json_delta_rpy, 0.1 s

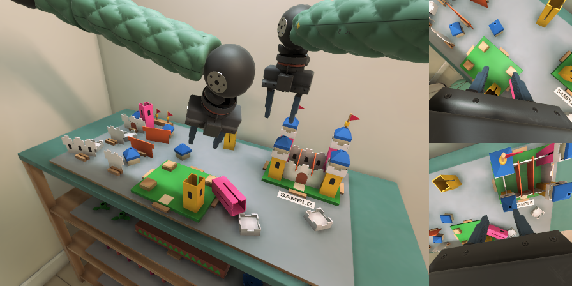R 829 -312 214, 0 0 -100, 1 -100 0, 53. L 673 -170 169, 26 36 -89, 50 -84 -20, 50. Base. Camera 259 -397 441, 78 37 -51, 46 -89 5

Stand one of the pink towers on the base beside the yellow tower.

{"left": {"position": {"x": -8.2, "y": -19.3, "z": -7.4}, "rotation": {"roll": 0.9, "pitch": -3.0, "yaw": 3.0}}}
